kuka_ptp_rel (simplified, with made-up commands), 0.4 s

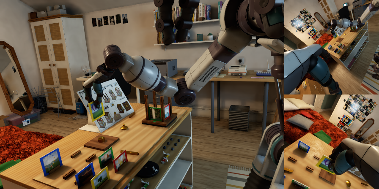R joints 43 26 -28 112 12 -102 48, 694 -184 274, 1 0 -100, 95 -33 1, 0, tips 21 48 152, 33 65 154, 9 66 153. L joints 90 127 -56 135 132 -72 -33, 247 454 572, 0 0 -100, -71 70 0, 119, tips 22 14 152, 30 -130 154, 6 -130 154. Torso joints 558. Base. Camera 294 758 568, 17 -95 -25, -98 -16 -8

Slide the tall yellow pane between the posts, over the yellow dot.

R: PTP_REL {A1 -6.85, A2 9.98, A3 9.51, A4 7.43, A5 12.77, A6 6.12, A7 -10.22}
R: GRIP(0.4)
L: PTP_REL {A1 0.03, A2 0.05, A3 0.05, A4 0.06, A5 0.03, A6 -0.01, A7 0.03}
